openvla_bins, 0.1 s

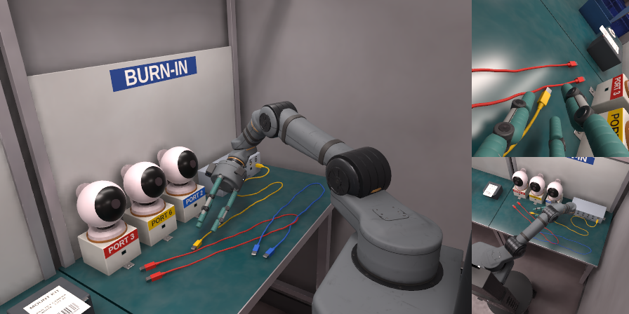R -87 190 1016, -39 76 -52, -28 -63 -72, 44. Base. Camera 593, -5 -93 -36

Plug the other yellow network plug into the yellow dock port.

127 130 127 128 126 127 87 128 128 128
